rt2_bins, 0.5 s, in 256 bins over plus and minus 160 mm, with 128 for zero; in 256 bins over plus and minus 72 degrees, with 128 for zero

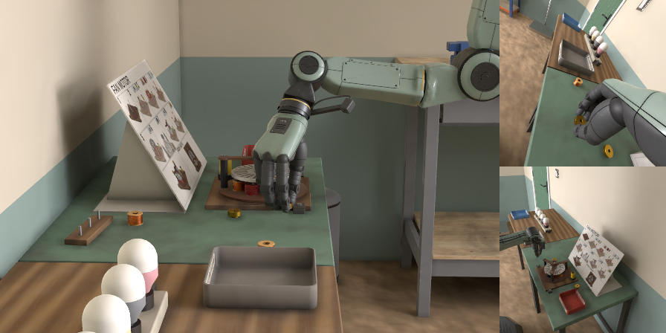R 519 123 55, -1 0 -100, 50 87 -1, 17, tips 20 38 148, 31 74 150, 8 74 150, -13 51 68. Base. Camera 529 1663 511, 4 -97 -25, -100 -4 -1

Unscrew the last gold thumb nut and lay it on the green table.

0 128 128 104 128 128 128 250 128 128 128 128 128 128 128 128 128 128 128 128 128 128 128
